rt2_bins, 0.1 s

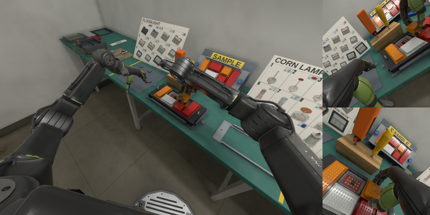R 588 -2 78, -1 5 -100, 85 -53 -4, 39, tips 15 20 124, 24 74 125, 7 74 125, -10 43 56, -22 41 51. L 599 257 82, 3 -4 -100, -85 53 -5, 96, tips 15 16 121, 21 -105 124, 4 -110 123, -13 -110 120, -27 -102 103. Base. Head 12 48. Camera 101 18 508, 65 14 -75, 21 -98 0

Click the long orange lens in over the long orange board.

0 128 127 126 128 126 128 191 128 128 128 128 128 128 128 128 128 128 128 128 128 128 128 128 128 128 128 128 128 0 128 128 128 128 128 128 128 128 128 128 128 128 128 128 128 128 128 128 128 128
